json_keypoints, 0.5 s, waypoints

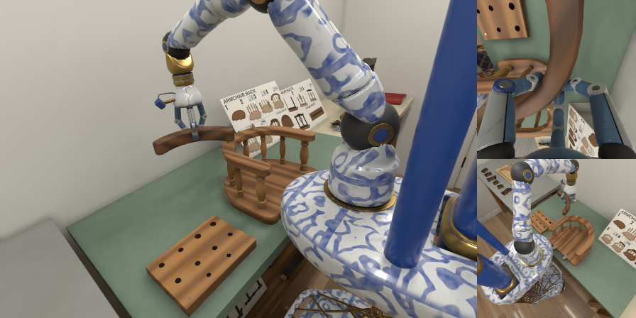R 531 107 261, -3 1 -100, 83 -55 -3, 23, tips 0 -31 146, 9 11 142, -8 10 142. Base. Camera -66 538 537, 61 -64 -47, -75 -65 -9
{"arm": {"points": [534.2, 105.4, 380.7, 512.8, 118.5, 261.4, 548.3, 94.8, 260.1], "thumb": [0.0, -30.9, 146.4], "index": [9.3, 10.6, 141.8], "middle": [-8.2, 10.1, 141.5]}, "base": [0.0, 0.0, 0.000]}

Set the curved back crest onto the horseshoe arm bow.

{"arm": {"points": [531.8, -58.1, 376.3, 513.4, -55.7, 256.9, 541.0, -57.7, 255.8], "thumb": [0.0, 4.0, 127.5], "index": [10.3, -12.5, 134.7], "middle": [-11.4, -12.4, 135.9]}, "base": [0.0, 0.1, 0.000]}
